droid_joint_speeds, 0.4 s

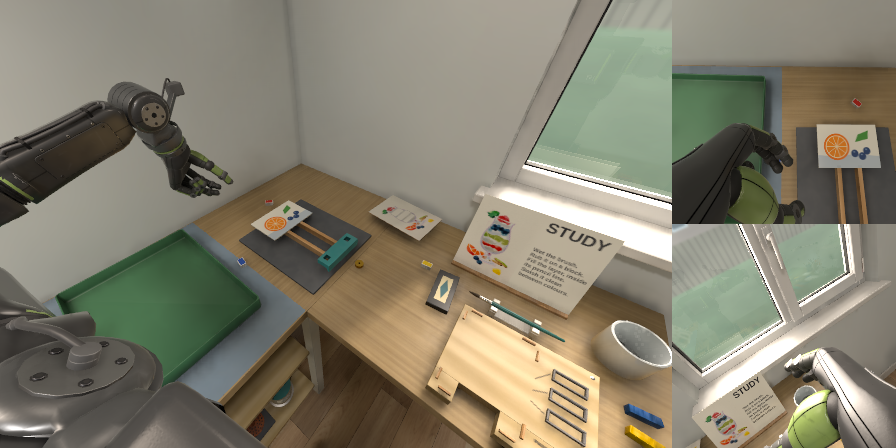R joints 68 90 -23 142 -107 84 -52, 390 -300 463, 67 51 -54, 57 -82 -5, 96, tips 15 -12 123, 21 106 124, 4 106 125, -13 107 122, -28 104 102. L joints 48 94 -36 97 86 -85 119, 425 536 290, 50 -45 -74, 15 -80 58, 39, tips 15 -19 124, 24 -73 125, 6 -73 126, -10 -40 66, -22 -39 60. Torso joints 450. Base. Head 29 41. Camera 94 41 627, 66 36 -66, 48 -88 0

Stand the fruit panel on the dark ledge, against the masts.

[0.00, 0.00, 0.00, 0.00, 0.00, 0.00, 0.00, 0.00, 0.000, 0.000, 0.000, 0.000, 0.000, 0.000, 0.000, 0.000, 0.000, 0.000, 0.000, 0.000, 0.000, 0.000, 0.000, 0.01, -0.49, 0.01, -0.43, -0.28, -0.17, 0.26, 0.82, 0.000, -0.015, -0.002, 0.000, 0.014, -0.002, 0.000, 0.015, -0.002, 0.000, 0.000, 0.000, 0.000, 0.000, 0.000, 0.000, 0.000, 0.000, 0.000, 0.00, 0.00]
